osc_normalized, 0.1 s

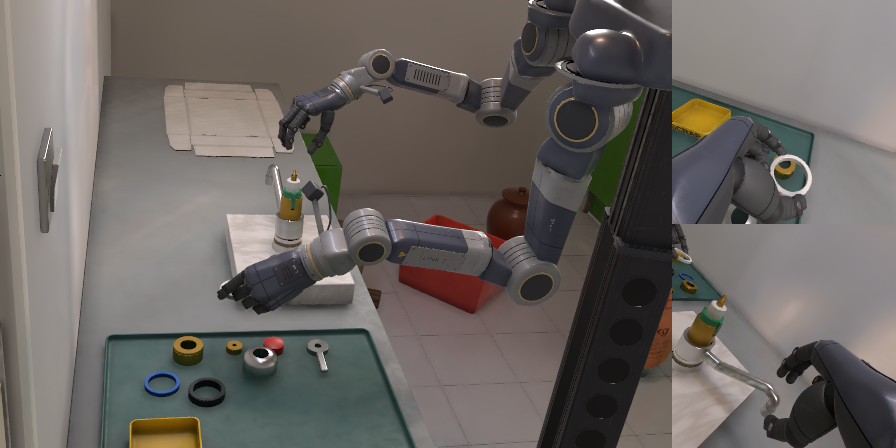R 547 -208 200, 28 21 -94, 74 58 34, 47, tips 15 16 124, 24 78 125, 7 78 125, -10 40 66, -21 39 60. L 573 274 137, 56 -45 -70, -62 -79 1, 34, tips 16 -12 124, 15 -77 125, 6 -44 65, -10 -42 58, -21 -41 52. Base. Camera 375 1434 884, 4 -89 -46, -99 -11 11

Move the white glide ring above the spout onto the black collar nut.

[-0.068, 0.048, -0.029, -0.074, -0.071, 0.037, -0.37, 0.000, 0.000, 0.000, 0.000, 0.000, 0.000, 0.000, 0.000, 0.000, 0.000, 0.000, 0.000, 0.000, 0.000, 0.000, 0.021, 0.150, -0.078, -0.004, 0.002, 0.048, 0.62, 0.000, 0.000, 0.000, 0.000, 0.000, 0.000, 0.000, 0.000, 0.000, 0.000, 0.000, 0.000, 0.000, 0.000, 0.000, 0.000, 0.000, 0.000]
